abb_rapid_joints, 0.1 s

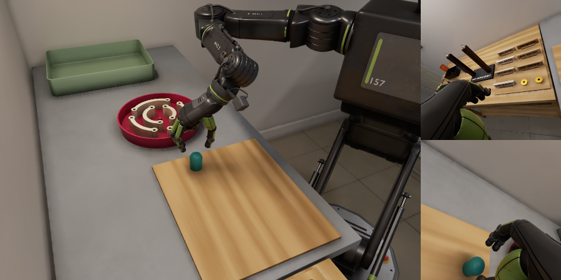R joints 74 76 -79 127 48 -94 97, 416 -373 88, 0 0 -100, 68 -73 0, 48, tips 14 15 125, 24 78 125, 6 78 125, -10 40 66, -22 39 59. L joints 117 49 -83 127 84 -93 78, 401 148 280, 0 1 -100, -100 0 0, 96, tips 15 12 123, 21 -106 124, 4 -106 125, -13 -107 122, -28 -104 102. Torso joints 355. Base. Camera 935 17 610, -66 -44 -62, -57 82 2
T_ROB_R: MoveAbsJ [74.0,75.7,-78.6,127.3,47.6,-94.4,97.0], vmax, fine, tool0;
T_ROB_R: g_MoveTo 48.1;
T_ROB_R: Set_thumb [14.5,15.0,124.5];
T_ROB_R: Set_index [24.0,78.4,125.3];
T_ROB_R: Set_middle [6.4,78.0,125.1];
T_ROB_R: Set_ring [-9.8,40.4,65.9];
T_ROB_R: Set_little [-21.5,39.1,59.1];
T_ROB_L: MoveAbsJ [116.7,48.9,-83.3,127.4,83.6,-93.3,77.7], vmax, fine, tool0;
T_ROB_L: g_MoveTo 96.0;
T_ROB_L: Set_thumb [15.0,12.0,123.1];
T_ROB_L: Set_index [21.1,-105.7,124.2];
T_ROB_L: Set_middle [4.0,-106.2,125.3];
T_ROB_L: Set_ring [-12.5,-106.9,121.6];
T_ROB_L: Set_little [-28.2,-104.4,102.2];
Set_torso [355.4];
Set_base [0.0,0.0,0.0];

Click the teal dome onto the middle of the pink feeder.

T_ROB_R: MoveAbsJ [73.1,75.8,-78.9,127.2,46.9,-93.5,97.8], vmax, fine, tool0;
T_ROB_R: g_MoveTo 48.3;
T_ROB_R: Set_thumb [14.5,15.2,124.6];
T_ROB_R: Set_index [23.3,78.9,125.5];
T_ROB_R: Set_middle [6.3,78.8,125.6];
T_ROB_R: Set_ring [-9.9,40.4,65.1];
T_ROB_R: Set_little [-21.3,39.1,59.2];
Set_base [0.0,0.1,0.0];
